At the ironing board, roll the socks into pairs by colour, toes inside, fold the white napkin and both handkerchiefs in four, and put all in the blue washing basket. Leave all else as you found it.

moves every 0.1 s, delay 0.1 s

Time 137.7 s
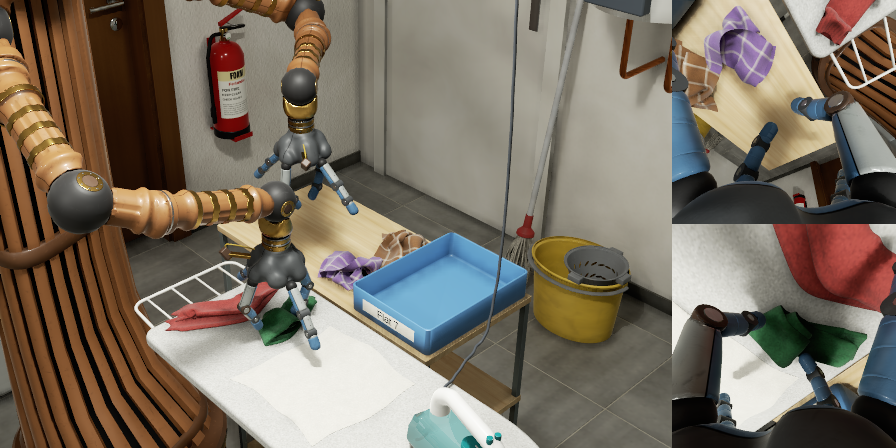C531 R459795655496600502582503557072t500454679i646500657m500546679r354500657e382689597 L473765731500600500437500422034t500527679i646500657m500473679r354500658e472687835

R498506499501500498500
R498504499
R499502499
R499500500500500499500
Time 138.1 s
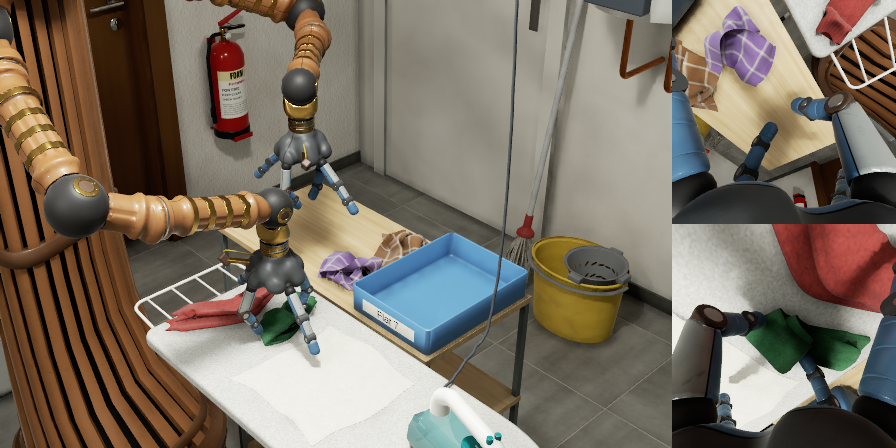C531 R459798655497600503582501557072t500454679i646500657m500546679r354500657e380691597 L473765731500600500437500422034t500527679i646500657m500473679r354500658e472687835

hold
hold
hold
R498500499501500500500t500505500m500495500
R498500499502500501500t500511500m500489500
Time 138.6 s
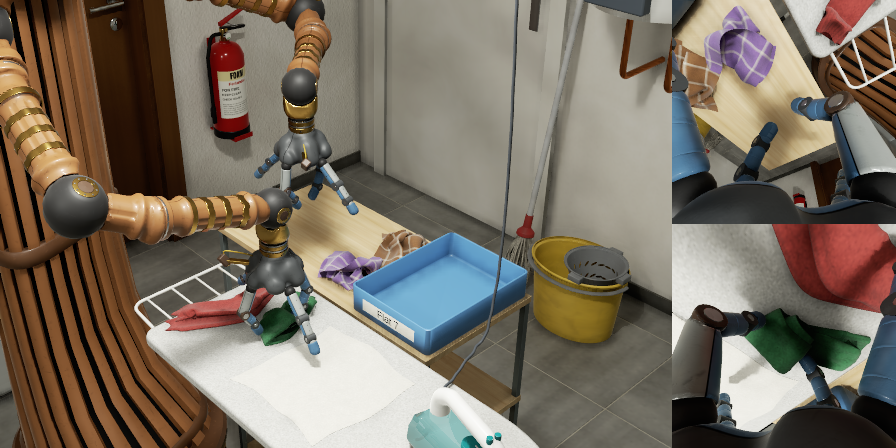C531 R459798655498600503582500557071t500455679i646500657m500545679r354500657e380691597 L473765731500600500437500422034t500527679i646500657m500473679r354500658e472687835

R498499499t500512500m500488500
R497499499t500512500m500488500
R497499499t500512500m500488500
R497499499t500512500m500488500
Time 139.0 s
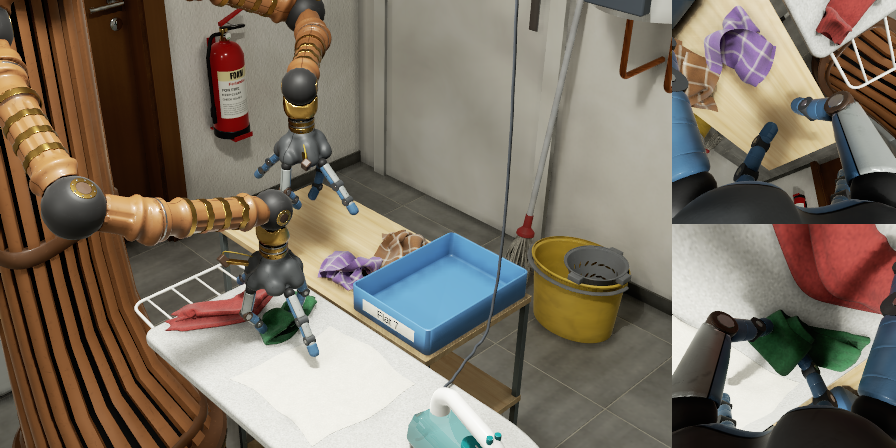C531 R458798655497600504582500557042t500470679i646500657m500531679r354500657e379691596 L473765731500600500437500422034t500527679i646500657m500473679r354500658e472687835

R497499498t500512500m500487500
Rt500506500m500493500
R497500499t500510495i496500503m500485492r503500503
R497500499t500518490i493500506m500473484r505500505
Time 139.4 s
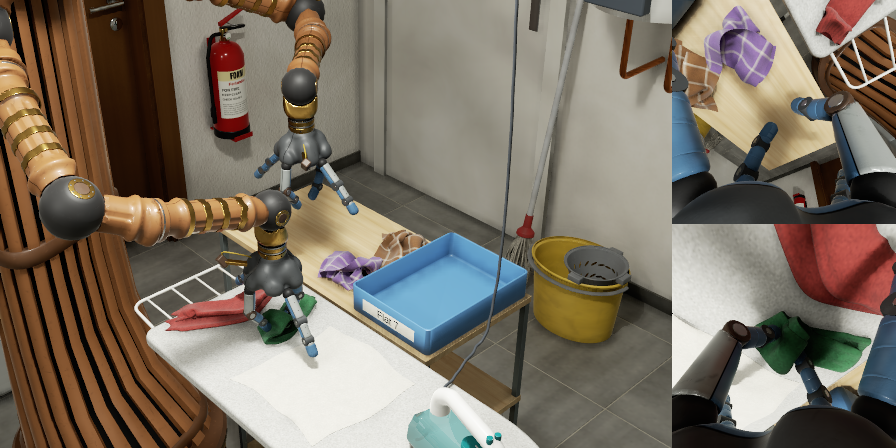C531 R457798654497600504582500557018t500482678i645500658m500519678r355500658e378691596 L473765731500600500437500422034t500527679i646500657m500473679r354500658e472687835

R497499499t500523486i492500506m500468478r508500506
R497499499t500518489i492500506m500475483r508500506
R497499498i492500506r508500506
Ri492500505r508500505
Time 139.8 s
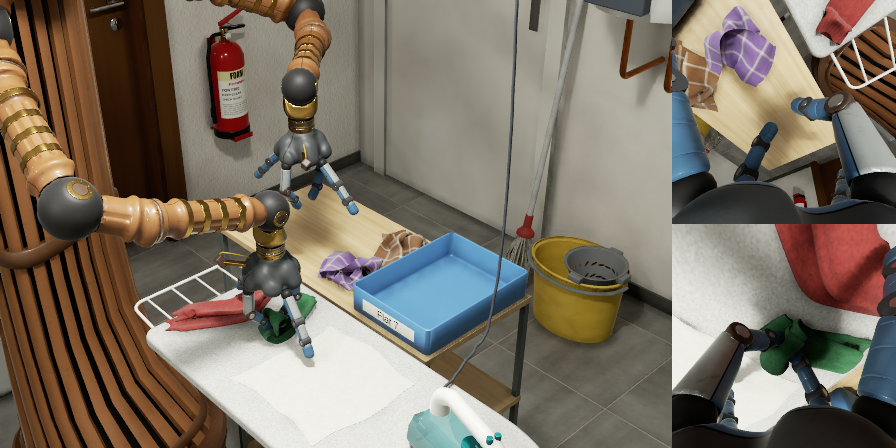C531 R457798654497600504582500557005t500487676i636500665m500512674r364500665e378691595 L473765731500600500437500422034t500527679i646500657m500473679r354500658e472687835

R498499499i492500505m500477484r508500505
R497499499t500516489i492500505r508500505e502497500
Rt500516490i492500505r508500505
R497500499i492500505m500477485r508500505
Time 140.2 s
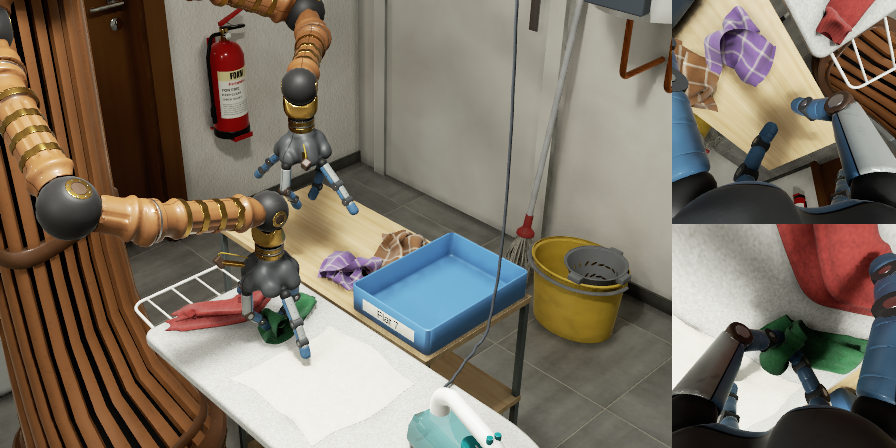C531 R456797654497600504582500557005t500487676i626500672m500512674r373500671e378690595 L473765731500600500437500422034t500527679i646500657m500473679r354500658e472686835

R497500499i491500504r509500504
Ri492500504m500478485r509500504
Rt500516490
Rt500515491m500479486
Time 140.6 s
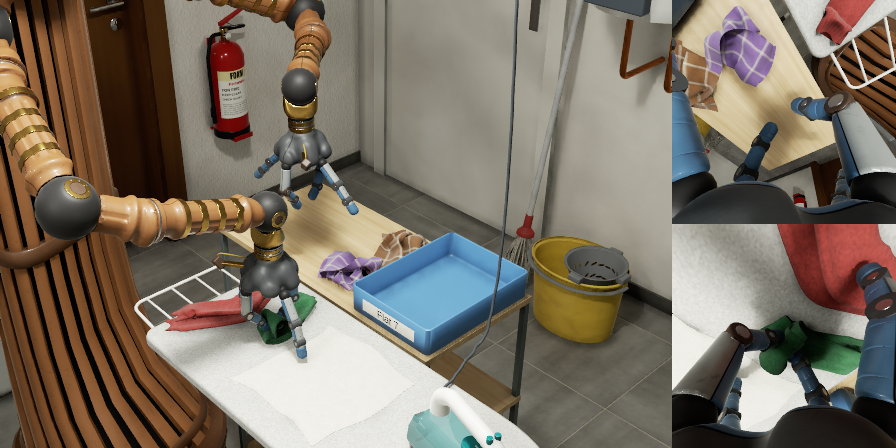C531 R456798653497600504582500557005t500487676i617500676m500511675r383500676e377690595 L473765731500600500437500422034t500527679i646500657m500473679r354500658e472686835

Rt500514491m500480487
Rm500481487
Rt500513492m500481488
Rm500482488
Rm500483489
Rt500512492
Rt500512493
R498498499m500484490
R498495499500501500500
R497492498500502500500
R495490497500502500500
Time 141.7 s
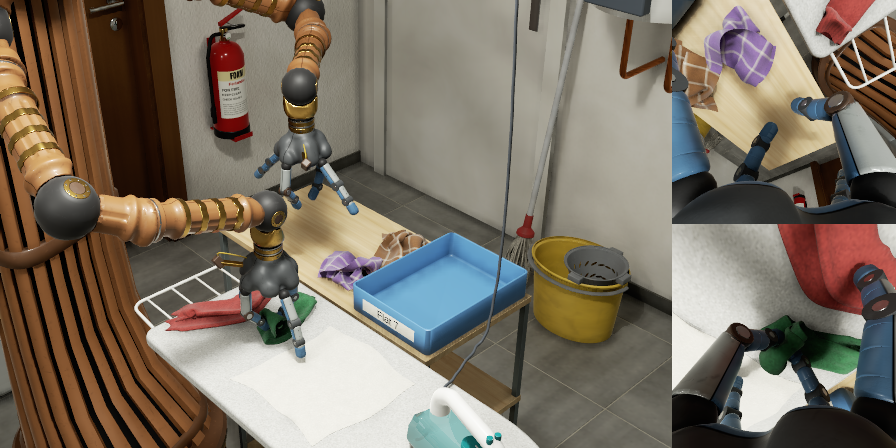C531 R456796653497600504583500556005t500487676i616500677m500512675r384500677e377690594 L473765731500600500437500422034t500527679i646500657m500473679r354500658e472686835

R493490496500503500500t500511493
R491490495499504501500m500485491
R489492493498505503500
R488493494498506504500t500511494
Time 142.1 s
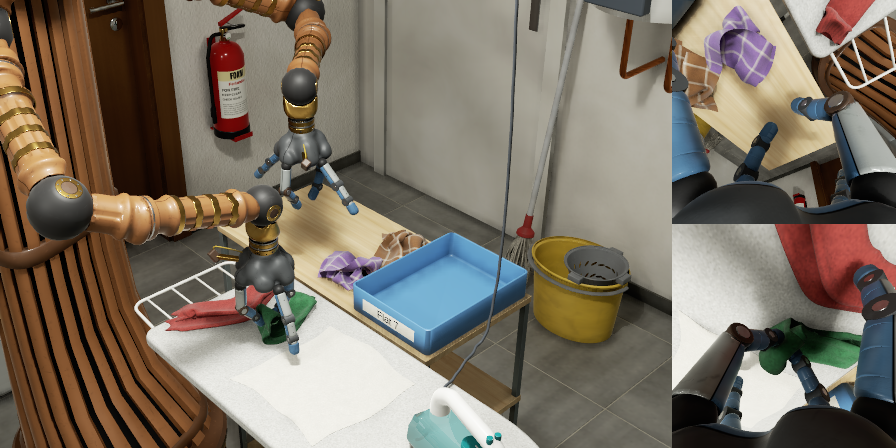C531 R453792651496600503586502551006t500487676i616500677m500512675r384500677e374688592 L473765731500600500437500422034t500527679i646500657m500473679r354500658e472686835

R487495494497507504500
R486496493497507504500
R486497493497506505500m500486492
R487498495497505506500t500510494e507496502
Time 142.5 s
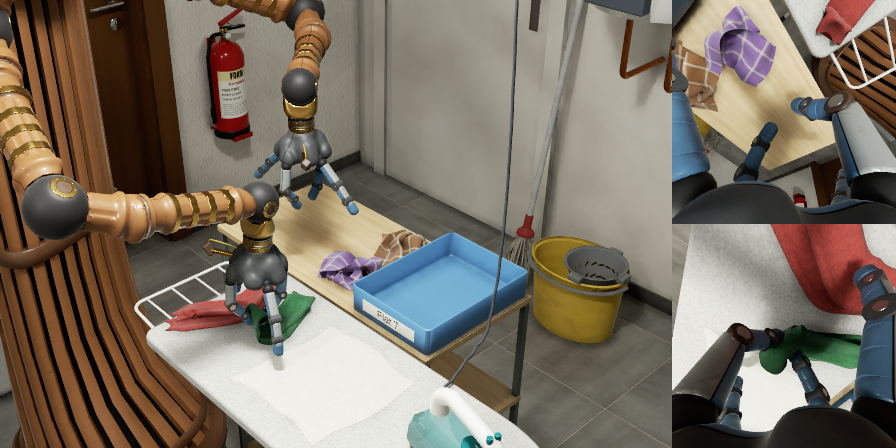C531 R447790648490600500590509542006t500487677i616500677m500512675r384500677e373687590 L473765731500600500437500422034t500527679i646500657m500473679r354500658e472686835

R488500496496505508500m500487492
R489501496496505510500t500509495m500488493
R490503498496505510500
R491503499497504508500t500508495m499489494
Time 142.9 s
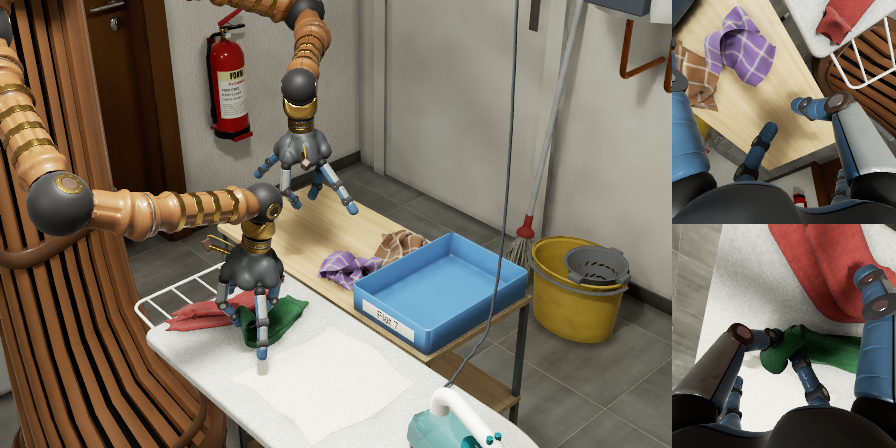C531 R442791646478597496591522534006t500487677i616500677m501512675r384500677e378687593 L473765731500600500437500422034t500527679i646500657m500473679r354500658e472686835

R494502499498502506500m499490494
R496501499498502504500t500508495m499490495
Rm499491495
hold
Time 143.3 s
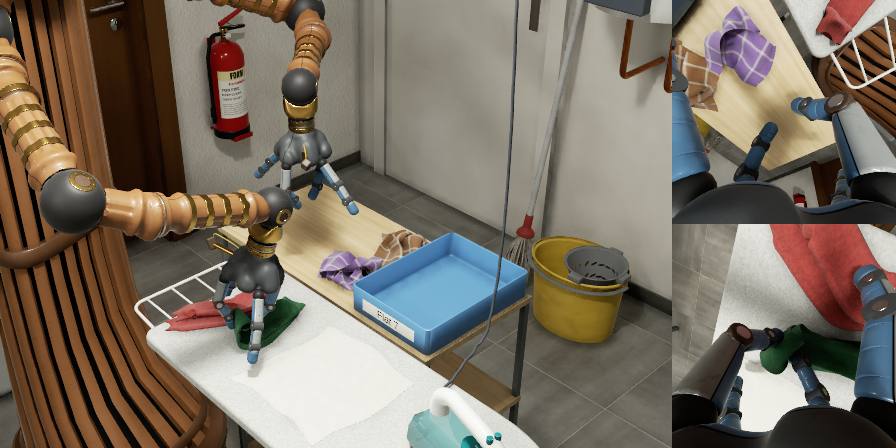C531 R439792646470595494590531529006t500486677i616500677m501511675r384500677e380687595 L473765731500600500437500422034t500527679i646500657m500473679r354500658e472686835

R498499499t500508496
hold
Rm499492496
Rt500507496
